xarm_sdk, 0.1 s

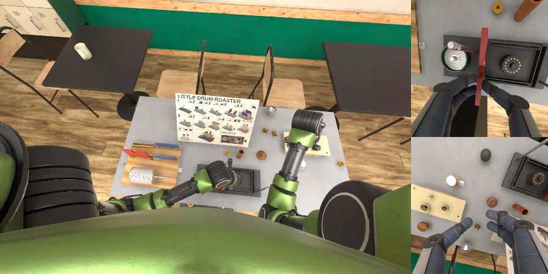R 422 -361 243, 0 0 -100, -39 92 0, 23, tips 0 -21 145, 12 20 146, -12 20 147. L 239 -71 132, 9 12 -99, 1 -99 -12, 2, tips 0 10 144, 12 -9 146, -12 -9 146. Base. Camera 91 5 957, 40 4 -91, 10 -100 0
right.set_servo_cartesian([421.5, -360.6, 242.6, 179.9, 0.1, -156.9])
right.set_gripper_position(157)
right.move_thumb(0.0, -20.6, 145.0)
right.move_index(11.5, 19.6, 146.5)
right.move_middle(-11.5, 19.9, 146.7)
left.set_servo_cartesian([238.6, -71.4, 132.1, -173.2, -5.3, -0.3])
left.set_gripper_position(13)
left.move_thumb(0.0, 10.1, 144.2)
left.move_index(11.5, -9.0, 146.2)
left.move_middle(-11.5, -8.9, 145.9)
base.move(0.0, 0.0, 0.0)

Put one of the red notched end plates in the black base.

right.set_servo_cartesian([421.4, -360.5, 242.7, 179.9, 0.1, -156.9])
right.set_gripper_position(158)
right.move_thumb(0.0, -21.3, 144.9)
right.move_index(11.5, 19.7, 146.4)
right.move_middle(-11.5, 20.0, 146.7)
left.set_servo_cartesian([235.7, -71.2, 130.7, -173.2, -5.5, -0.3])
left.set_gripper_position(0)
left.move_thumb(0.0, -10.4, 133.7)
left.move_index(11.5, 8.2, 137.9)
left.move_middle(-11.5, 8.2, 137.8)
base.move(-0.1, -0.1, 0.0)
